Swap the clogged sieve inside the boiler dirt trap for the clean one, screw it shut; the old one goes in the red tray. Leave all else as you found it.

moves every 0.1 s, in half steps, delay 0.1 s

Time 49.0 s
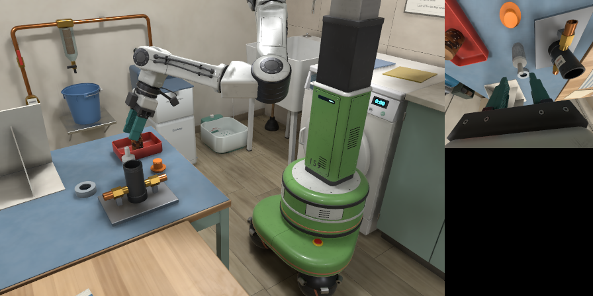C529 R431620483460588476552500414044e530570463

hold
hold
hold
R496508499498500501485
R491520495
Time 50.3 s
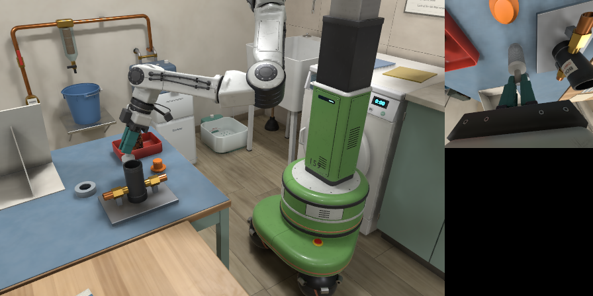C529 R426630480459588475552500414013e528574466

R500490500e500490494
R500474500e498484491
R501450496500498500500e496476486
R504432493500496500500e496470484
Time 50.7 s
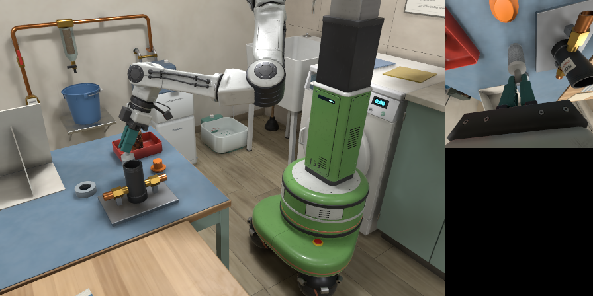C529 R426626480459588475552500414013e527571464

R507420483500492500500e497464480
R512414474500488500500e500458479
R515414463500486500500e506456479
R520416452500486500500
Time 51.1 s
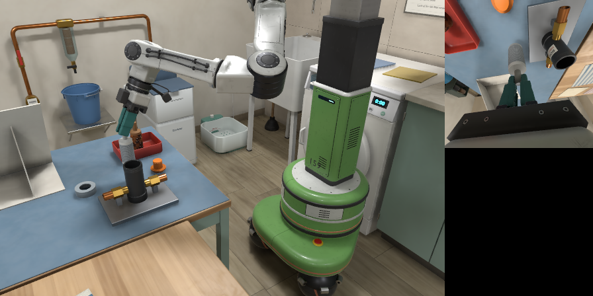C529 R428609476461588473557500418013e528563460

R524424440500486500500
R526432433500486500500
R529448431500486500500
R528464433500488500500e532474491
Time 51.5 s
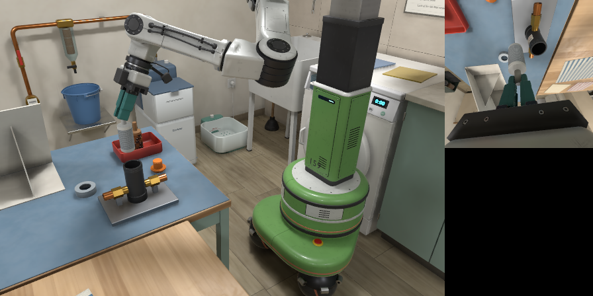C529 R433593462464588469566500425013e533555457

R524488438498492499500e531484495
R519506449498494499500
R513520470500496500500
R506522487
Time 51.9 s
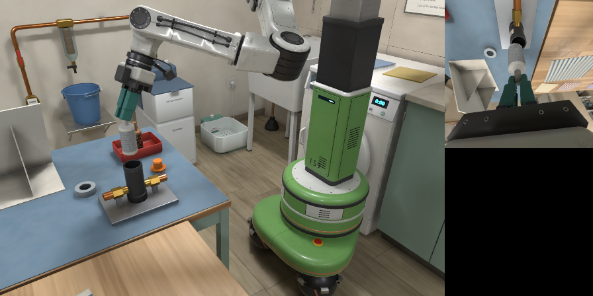C529 R438592451466588466570500429013e539555457

R501516496
hold
hold
hold
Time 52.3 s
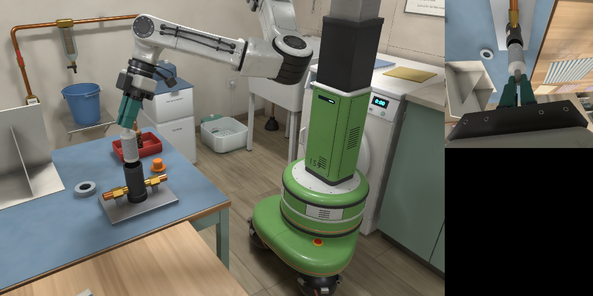C529 R438595450466588467570500429013e539556457

hold
R500510500
R500520500
R500524500
R500522500
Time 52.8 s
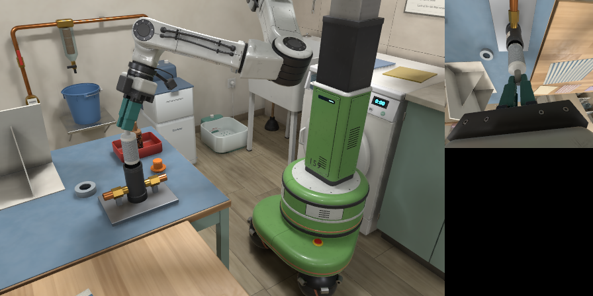C529 R438598450466588467570500429013e539558458

R502528501
R502538501e504514507
R500552500e505522510
R500564500e504530514
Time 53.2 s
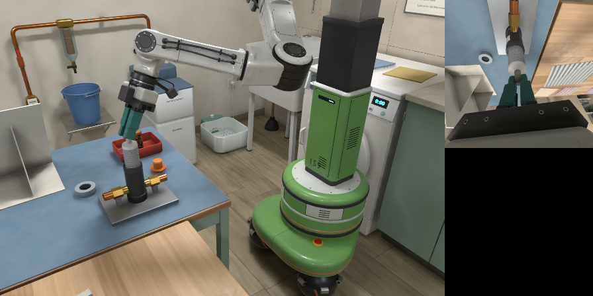C529 R438605450466588467570500429013e540562459

R500566500e504534516
R502558501e504530514
R502544501e503522511
R500526500e500512506
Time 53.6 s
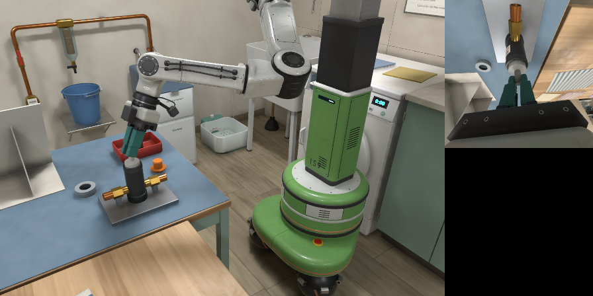C529 R439619450466588467570500429013e541568462

R499512502
hold
hold
R500500500500500500520
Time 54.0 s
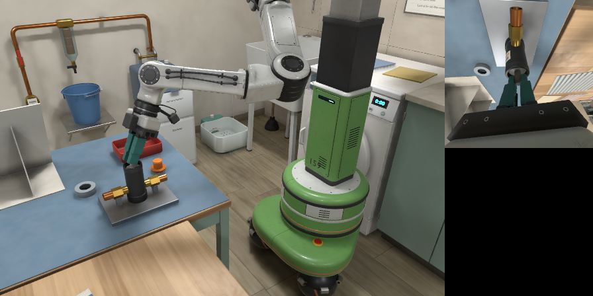C529 R438621450466588466570500429013e541569463

hold
hold
hold
hold
hold
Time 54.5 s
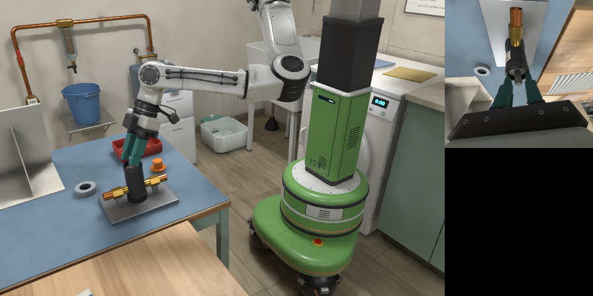C529 R438621450466588466570500429033e541569463

hold
hold
R505488506
R510474509
R514462515
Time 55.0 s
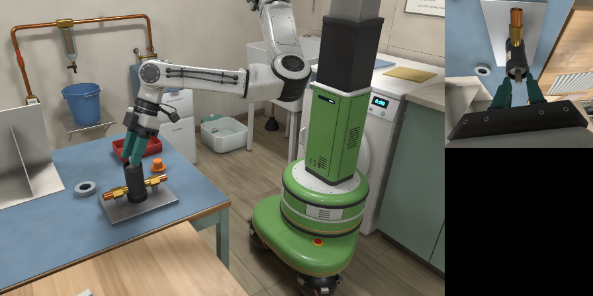C529 R439618450466588466570500429033e542568462

R517460522500500500522
R519474535500502500500
R521492550500504500500
R521514571500508500500e515510506
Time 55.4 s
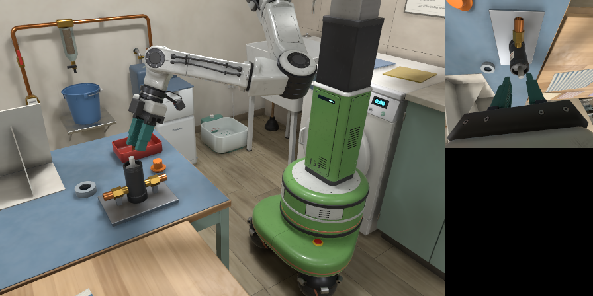C529 R443613458465588467569500428036e545567462

R523532584501512498500
R523544590501516498500
R521552592502518501500
R520558589502516501500
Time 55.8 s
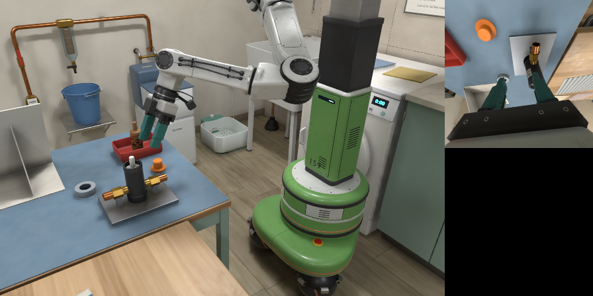C529 R448622476462588471561500421055e549573466

R516562586500516500500
R511562574500514500500e500530521
R508560559500510500500e497526518
R501548538500506500500
